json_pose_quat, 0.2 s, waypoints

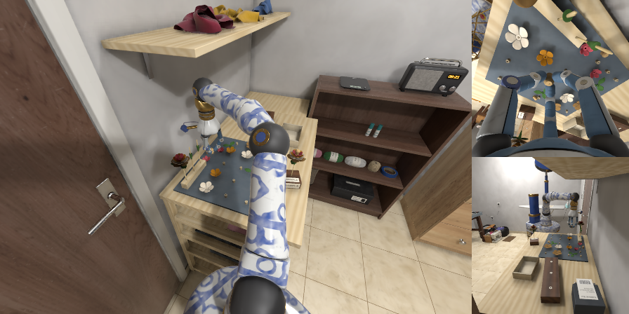R 567 -217 1013, -1 -1 -100, 61 -80 0, 13, tips 0 -16 146, 11 6 146, -13 8 147. Base. Camera 6 98 1504, 60 -48 -65, -62 -78 0
{"arm": {"position": [0.567, -0.217, 1.013], "rotation": [0.001, 0.948, 0.320, -0.007], "gripper": 0.013, "thumb": [0.000, -0.016, 0.146], "index": [0.011, 0.006, 0.146], "middle": [-0.013, 0.008, 0.147]}, "base": [0.000, 0.000, 0.000]}

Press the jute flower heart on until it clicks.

{"arm": {"position": [0.579, -0.137, 1.053], "rotation": [-0.003, 0.905, 0.424, -0.005], "gripper": 0.000, "thumb": [0.000, -0.012, 0.144], "index": [0.007, 0.004, 0.145], "middle": [-0.008, 0.004, 0.144]}}
